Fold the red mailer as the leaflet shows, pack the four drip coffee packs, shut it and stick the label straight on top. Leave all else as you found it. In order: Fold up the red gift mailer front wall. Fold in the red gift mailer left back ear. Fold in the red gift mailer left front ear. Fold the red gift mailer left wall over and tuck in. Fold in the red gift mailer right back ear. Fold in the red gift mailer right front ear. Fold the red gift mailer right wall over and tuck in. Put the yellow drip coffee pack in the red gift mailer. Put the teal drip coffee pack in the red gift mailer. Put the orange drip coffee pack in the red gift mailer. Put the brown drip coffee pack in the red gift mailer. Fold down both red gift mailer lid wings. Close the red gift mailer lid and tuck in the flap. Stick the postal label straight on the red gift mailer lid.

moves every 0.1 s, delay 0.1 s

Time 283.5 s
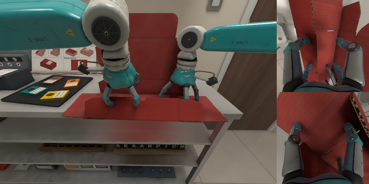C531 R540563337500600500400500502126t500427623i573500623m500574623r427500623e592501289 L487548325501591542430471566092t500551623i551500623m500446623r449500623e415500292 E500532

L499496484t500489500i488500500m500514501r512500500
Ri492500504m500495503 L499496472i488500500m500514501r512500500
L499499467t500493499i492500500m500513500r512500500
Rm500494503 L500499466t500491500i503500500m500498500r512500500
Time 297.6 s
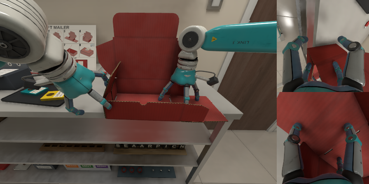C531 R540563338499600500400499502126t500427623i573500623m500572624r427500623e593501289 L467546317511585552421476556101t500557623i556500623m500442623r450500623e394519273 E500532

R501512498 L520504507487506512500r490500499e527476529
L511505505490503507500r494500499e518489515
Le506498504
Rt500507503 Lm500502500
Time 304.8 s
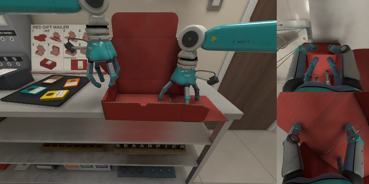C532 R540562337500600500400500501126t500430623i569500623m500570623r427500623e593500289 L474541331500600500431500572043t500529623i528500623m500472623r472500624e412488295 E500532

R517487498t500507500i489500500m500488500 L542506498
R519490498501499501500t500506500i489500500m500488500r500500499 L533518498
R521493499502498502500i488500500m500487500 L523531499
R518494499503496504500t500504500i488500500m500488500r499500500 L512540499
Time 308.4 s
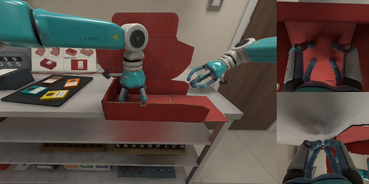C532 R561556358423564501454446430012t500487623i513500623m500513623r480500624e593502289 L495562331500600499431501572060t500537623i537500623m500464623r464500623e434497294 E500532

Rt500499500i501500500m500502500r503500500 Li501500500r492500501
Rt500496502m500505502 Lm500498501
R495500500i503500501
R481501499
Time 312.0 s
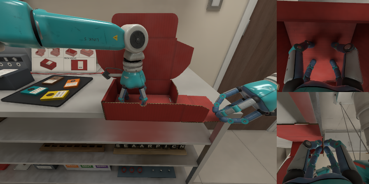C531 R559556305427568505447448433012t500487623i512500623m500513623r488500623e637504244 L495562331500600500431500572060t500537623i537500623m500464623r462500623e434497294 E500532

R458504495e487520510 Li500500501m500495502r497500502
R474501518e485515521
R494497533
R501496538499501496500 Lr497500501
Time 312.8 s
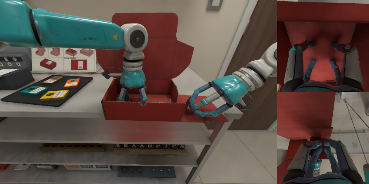C531 R543555316433574506441452435012t500487623i512500623m500513623r489500623e627508260 L495562331500600500431500572060t500537623i537500623m500464623r463500623e434497295 E500532

R464497508499498485500
R469498500499498491500
R478500496500498497500m500502500r500500499
R490500497m500503501r501500500
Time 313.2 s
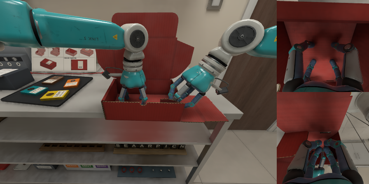C532 R529554320450587503434464434010t500487623i512500623m500511623r487500623e613505276 L495562331501600500431500572060t500537623i537500623m500464623r463500623e434497294 E500532

R500500499
R514500503500501501500m500503501 Lm500494501
R526500505500502503500
R532500501500502507500
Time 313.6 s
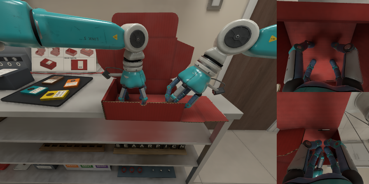C532 R529554320450586503434464434012t500487623i512500623m500513623r487500623e613505276 L495562331501600500431500572060t500537623i537500623m500464623r463500623e434497294 E500532

R529500497501502508500 Lr499500500
R517500498501501505500m500499500 Li499500500
hold
Lr499500501
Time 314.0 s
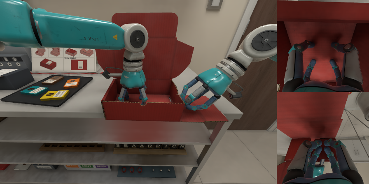C531 R539554319442582506436459435013t500487623i512500623m500514624r488500623e622505268 L495562331500600500431500572060t500537623i537500623m500463623r463500623e434497295 E500532

hold
Li499500501
hold
R500500502
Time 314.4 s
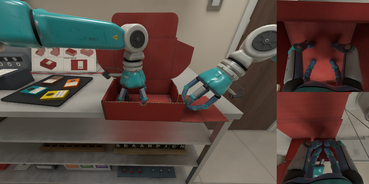C532 R539555319442581506436459435012t500487623i512500623m500513624r488500623e622505267 L495562331501600500431500572060t500537623i537500623m500463623r463500623e434497294 E500532

R500501502 Lm500494502r500500501
hold
hold
R504499500500500502500r499500500
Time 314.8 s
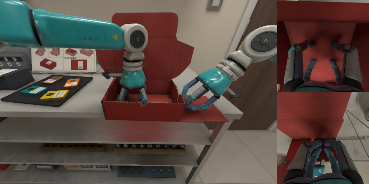C532 R539555320442582506436459435012t500487623i512500623m500513624r488500623e622505268 L495562331501600500431500572060t500537623i537500623m500463623r463500623e434497294 E500532

R520498498500500510500t500491500i509500500m500509500r491500500
R538496496501501518500t500483500i517500500m500517500r483500500
R548497493502503520500t500479500i521500500m500521500r479500500 Lm500494502
R550498490502505518500 Li498500501
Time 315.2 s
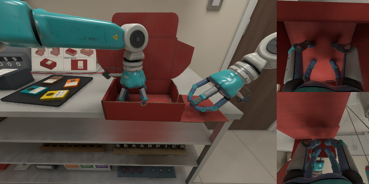C532 R548554319431573506442451435025t500480624i518500623m500518623r482500623e628506259 L495562331501600500431501572060t500537623i537500623m500463623r463500623e434497294 E500532

R548500485502508512500
R548503481502511508500 Li498500502r501500502
R547505479501512506500
R542511481501511505500 Lm500494502
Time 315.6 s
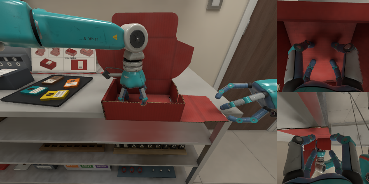C532 R569554312420557518445442439055t500465623i534500623m500534624r466500623e638506238 L495562331501600500431501572060t500537623i537500623m500463623r463500623e434497294 E500532

R527527489501507503500 Li498500501
R511543496500503502500
R498549500
R488545501 Lr501500500
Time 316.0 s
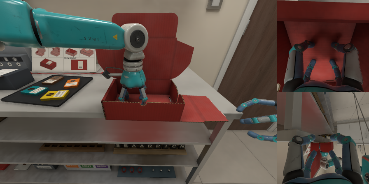C531 R582565307420553528442440445056t500465623i534500623m500535624r466500623e639511227 L495562331500600500431500572060t500537623i537500624m500463624r463500624e434497295 E500532

R472529502
R459509502e489513507 Li498500500
R468486501500500498500e500497505
R483469501499500498500
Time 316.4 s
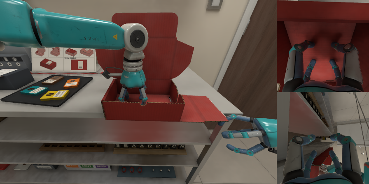C532 R570578307419552527442440445056t500465623i534500623m500535624r465500623e632520229 L495562331500600500431500572060t500537623i537500624m500463624r463500624e434497294 E500532

R488463502499498497500 Li497500500
R484465502499494496500
R482469503499488496500
R481473504499484496500 Lm500494501
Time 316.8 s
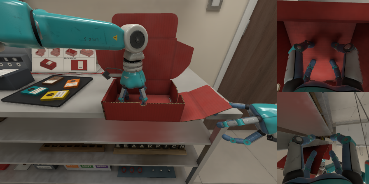C531 R563564307421556524441442443056t500465623i534500623m500535624r466500623e637512234 L495562331501600500431501572060t500537623i537500623m500463623r463500623e434497294 E500532

R480478505499481496500
R477483507499481496500
R475487515500485498500 Lm500495501r501500500
R475491524500490499500r498500500
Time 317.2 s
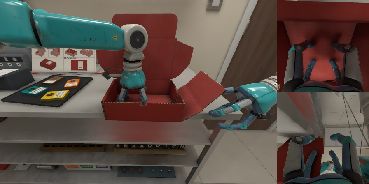C531 R554555309421561502455444430056t500465623i534500623m500535624r466500623e634508248 L495562331501600500431501572060t500537623i537500623m500463623r463500623e434497294 E500532

R476493529500495500500
R478493532500499500500 Li496500500
R481489530500503499500r497500500
R482483526500506496500
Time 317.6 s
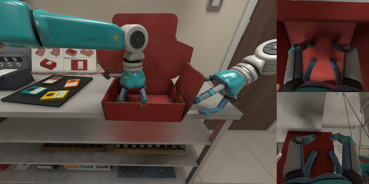C532 R544551320421561495461444427056t500465623i534500623m500535624r467500623e623510262 L495562331501600500431501572060t500537623i537500623m500463623r463500623e434497294 E500532

R480485517500506488500r496500500
R478489510500504480500
R478494505500502477500r492500502
R482501501500501475500m500505501r491500502 Li497500501
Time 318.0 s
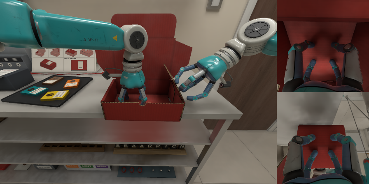C531 R536546329433574500447452430052t500465623i534500623m500531622r470500621e618502273 L495562331500600500430500572060t500537623i536500623m500463623r464500623e433498294 E500532

R489505500500501474500m500506501r492500502
R492506500499500474500r497500501 Lr500500501
R493510500499500474500m500506502r502500500 Lm500494502
R495515500500500474500r504500500
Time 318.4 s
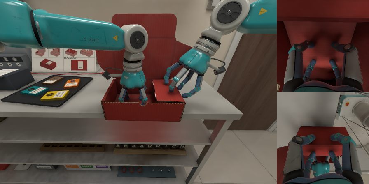C531 R532546329464593500433474430055t500465623i534500623m500534622r461500623e607493285 L495562331500600500430500572060t500537623i536500623m500463623r464500623e434497294 E500532

R498523500500501477500 Lr499500501
R499529500500501481500
R501522500500500489500m500499500 Lm500494502
Rm500497500r503500500
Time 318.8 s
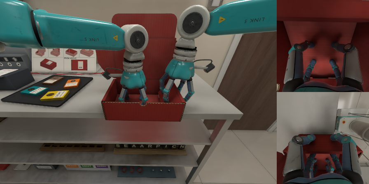C532 R530555329497600500428498431060t500465623i534500623m500538624r463500623e593491292 L495562331500600500430500572060t500537623i536500623m500464623r464500623e434497294 E500532

Rm500496499
Rm500496499r503500500 Li498500501
Rm500495499r504500499
R502501500t500509500i492500500m500499500r501500500
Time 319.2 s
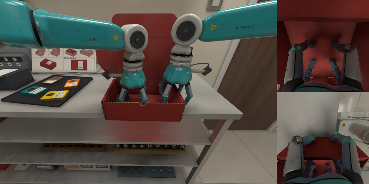C532 R531557329500600500428500431058t500465623i534500623m500537624r464500623e592491293 L495562331501600500430501572060t500537623i536500623m500464623r464500623e434497294 E500532

R504502500t500513500i488500500
R505503500t500513500i488500500 Lm500493502r498500501
R506504500t500513500i488500500
R505503500t500512500i488500500
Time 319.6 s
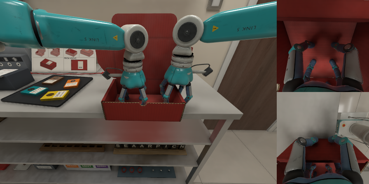C532 R532558329500600500428500431047t500476624i526500623m500537624r464500623e592492292 L495562331501600500430501572060t500537623i536500623m500464623r464500623e434497294 E500532

R504501501t500506500i489500500
R503500501t500505500i494500500r501500500
R503499500t500506497i493500497m500492498r508500498 Li499500501
R503499500t500517490i480500486m500474491r525500491 Lm500493503
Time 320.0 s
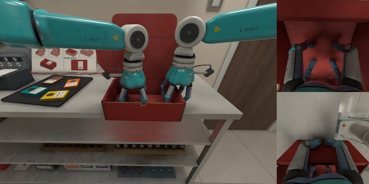C532 R532558329499600500428499431040t500485624i515500624m500538624r463500624e593492292 L495562331501600500430501572060t500537623i536500623m500464623r464500623e434497294 E500532

R503498501t500525482i468500474m500461481r539500481
R503497501t500526481i467500472m500457477r543500477 L499499498
R502496500500500499500i470500475m500461479r539500478 L499478497i499500501r497500501
Rt500519486i474500478m500478489r523500488 L498457498i500500501m500494501r499500500
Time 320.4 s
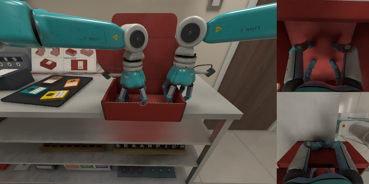C532 R534558329500600500428500431011t500495619i505500618m500520618r481500618e594492291 L495562331500600499430501572061t500537623i536500624m500462624r463500624e434497294 E500532

R499496499t500515490i479500485m500483492r517500492 L495447499i501500500m500503499r501500500
Rt500513492i481500488m500486494r514500494 L486454496500501500500i501500499m500505498
L472465494m500506498
R499499499i481500487 L460478491r501500499
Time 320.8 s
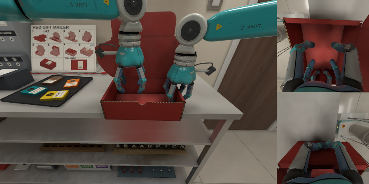C532 R533557329500600500428500431012t500494620i506500619m500520619r481500619e594491291 L492543330500600500431500572064t500537623i536500624m500460625r462500624e427488297 E500532

L454489487e454501493
L463495489
L482498495
hold
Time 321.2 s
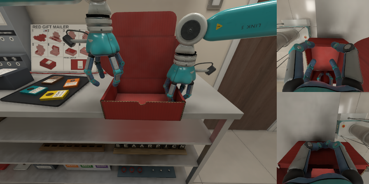C532 R533557329500600500428500431012t500494620i506500619m500520619r481500619e594491292 L475536326500600500431500572060t500537623i537500623m500463624r464500623e410486294 E500532

L501499499
hold
hold
hold
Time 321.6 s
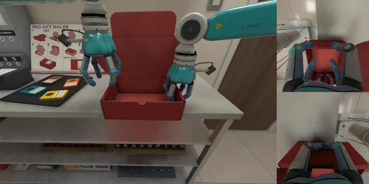C532 R533557329500600500428500431012t500494620i506500619m500520619r481500619e594491291 L473536326500600500431500572060t500537623i537500623m500463624r464500623e409486294 E500532

R500498498 L500498498
hold
R500498498
hold
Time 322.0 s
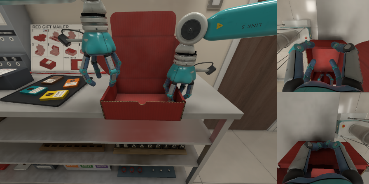C532 R533557329500600500428500431012t500494620i506500619m500520619r481500619e594491291 L473536325500600500431500572060t500537623i537500623m500463624r464500623e408486294 E500532

hold
B501500500
B509500500
B523500500
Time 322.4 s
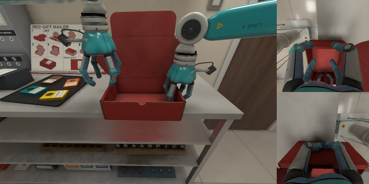C532 R533557328500600500428500431012t500494620i506500619m500520619r481500619e594491292 L473536325500600500431500572060t500537623i537500623m500463624r464500623e408486294 E500532

B536500500
B546500500
Rt500515489i480500485m500484492r517499491 B552500500
Rt500518487i477500481m500481490r520499488 B552500500
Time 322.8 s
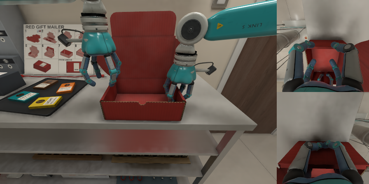C532 R533557328500600500428500431012t500494620i506500619m500520619r481500619e594491291 L473536325500600500431500572060t500537623i537500623m500463624r464500623e408486294 E500532

Rt500514490i481500486m500486493r515499492 B547500500
Rr515499492 B536500500
Rr515499492 B522500500
Rr515499492
